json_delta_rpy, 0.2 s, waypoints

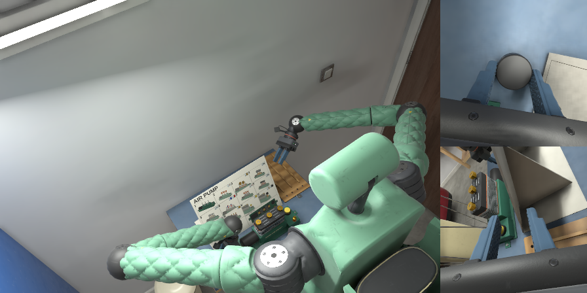R 635 -205 203, -30 81 -50, 87 2 -50, 35. L 462 238 27, 0 27 -96, 100 0 0, 44. Base. Camera -205 496 1636, 58 -28 -76, -53 -84 -10

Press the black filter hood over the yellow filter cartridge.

{"right": {"position": {"x": 0.0, "y": -0.2, "z": 0.0}}, "left": {"position": {"x": 0.1, "y": -0.1, "z": 0.0}, "rotation": {"roll": 0.2, "pitch": 0.1, "yaw": 0.0}, "grip": 0.31}, "base": {"forward": 0.0, "left": 0.1, "turn_left": 0.0}}
